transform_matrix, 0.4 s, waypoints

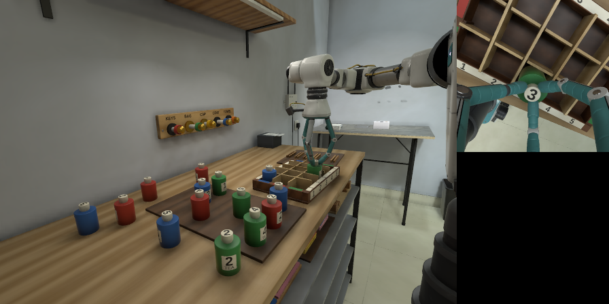R 372 -124 86, 0 -2 -100, 0 -100 2, 16, tips 0 -15 198, 12 7 199, -13 8 199. Base. Camera 104 604 303, 65 -72 -23, -75 -66 -5
matrix: 1.000 -0.003 -0.001 0.372 -0.003 -1.000 -0.019 -0.124 -0.001 0.019 -1.000 0.086; gripper: 0.016; thumb: 0.000 -0.015 0.198; index: 0.012 0.007 0.199; middle: -0.013 0.008 0.199
base: 0.000 0.000 0.000

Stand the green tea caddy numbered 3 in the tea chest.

matrix: 1.000 -0.003 0.001 0.372 -0.003 -1.000 -0.017 -0.124 0.001 0.017 -1.000 0.077; gripper: 0.022; thumb: 0.000 -0.018 0.199; index: 0.015 0.009 0.199; middle: -0.016 0.009 0.199
